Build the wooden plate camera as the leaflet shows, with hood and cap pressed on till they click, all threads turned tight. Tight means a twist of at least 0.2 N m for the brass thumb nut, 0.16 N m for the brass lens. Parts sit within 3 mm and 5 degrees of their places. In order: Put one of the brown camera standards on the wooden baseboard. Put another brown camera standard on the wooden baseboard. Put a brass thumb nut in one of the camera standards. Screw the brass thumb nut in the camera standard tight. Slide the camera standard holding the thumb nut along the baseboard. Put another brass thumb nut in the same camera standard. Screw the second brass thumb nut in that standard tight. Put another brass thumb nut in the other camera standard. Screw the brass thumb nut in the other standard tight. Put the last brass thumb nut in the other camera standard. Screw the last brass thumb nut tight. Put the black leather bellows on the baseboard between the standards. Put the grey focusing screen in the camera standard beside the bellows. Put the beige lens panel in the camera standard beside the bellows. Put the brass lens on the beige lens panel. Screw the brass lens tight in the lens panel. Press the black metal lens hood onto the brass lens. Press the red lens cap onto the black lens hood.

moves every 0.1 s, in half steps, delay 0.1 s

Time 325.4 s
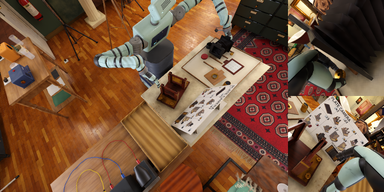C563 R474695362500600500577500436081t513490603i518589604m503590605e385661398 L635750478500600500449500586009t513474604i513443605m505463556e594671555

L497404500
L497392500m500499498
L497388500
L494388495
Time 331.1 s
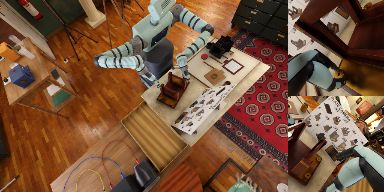C563 R473695362500600500577500436081t513490603i518589604m503590605e385661398 L535747389500600500455500590009t512474604i513443605m506462553e579690461

hold
L500496503
hold
hold
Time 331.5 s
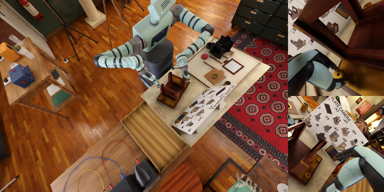C563 R473695362500600500577500436081t513490603i518589604m503590605e385661398 L535747389500600500455500590009t512474604i512443605m506462553e579690461

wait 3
Lt501490498i501509498
Lt500497499i500503499m500500501
Lt500504500i500495500m500500502
Lt500504500
Lt501504500i500497500m500500502
Lm500500502
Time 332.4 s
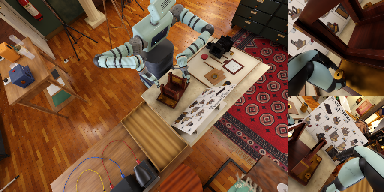C563 R473695362500600500577500436081t513490603i518589604m503590605e385661398 L535747389500600500456500590014t512477604i512439605m505462554e579690461

hold
Lt501499500i499501500m500500502
Lt501494499i500505500
Lt501489498i501510499
Lt501487498i502513498
